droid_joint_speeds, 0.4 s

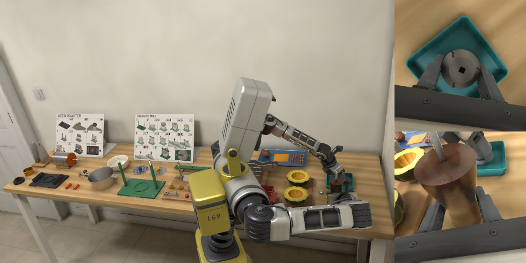R joints 85 9 -125 74 -127 -14 -142, 512 136 70, 23 87 -43, 97 -26 0, 47. L joints 93 36 -124 74 -105 41 -120, 616 274 34, 47 6 -88, 14 -99 1, 52. Torso joints 406. Base. Camera -162 -960 1080, 9 89 -45, 97 -18 -16

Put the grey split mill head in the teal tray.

[0.00, 0.00, 0.00, 0.00, 0.00, 0.00, 0.00, 0.66, -0.04, -0.02, 0.00, -0.03, -0.02, -0.03, 0.01, 0.62, 0.000, 0.000, 0.000, 0.000]
